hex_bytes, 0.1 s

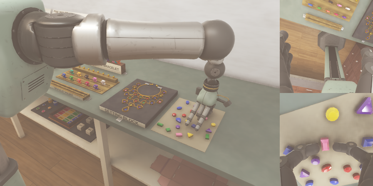R 274 582 726, -4 100 -4, -70 -6 -71, 21, tips 0 -20 129, 23 101 131, 0 18 130, -23 101 131. L -374 94 1039, 0 100 0, 94 0 -33, 126, tips 0 76 145, 23 -74 147, 0 -74 147, -23 -74 147. Base. Camera 589, -1 53 85, 100 1 0

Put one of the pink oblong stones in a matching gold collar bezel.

800800800800800800DF48008267FF8008008008007D6801800800800800800800800800800000800800800800800800800800800800800800800800800
